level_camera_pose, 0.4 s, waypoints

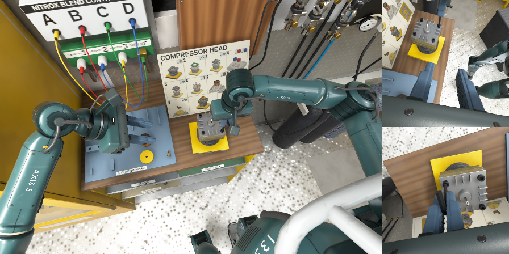R 116 598 296, 0 100 2, -99 0 -17, 5. L -108 479 208, 69 71 17, 24 1 -97, 34. Base. Camera 807, 0 91 42, 100 0 0
R529649324500600502401500483005 L473620302569571517524501403034 B500500500

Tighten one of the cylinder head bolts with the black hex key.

R529651324500600502401500488000
